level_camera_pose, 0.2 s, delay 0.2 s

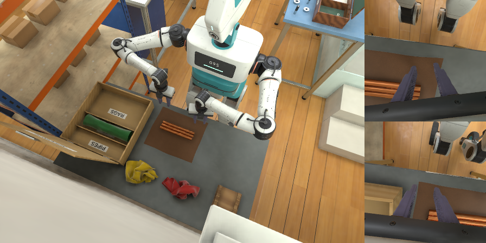R -125 1112 617, 0 100 0, 92 0 -38, 42. L 80 1139 507, 0 100 0, 99 0 -11, 42. Base. Camera 1983, -2 91 41, 100 2 0
R469778404500600500592500462042 L520785377500600500599500489042 B500500500

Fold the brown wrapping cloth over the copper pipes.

R470788402500600500592500462042 L524789379500600500593500463042
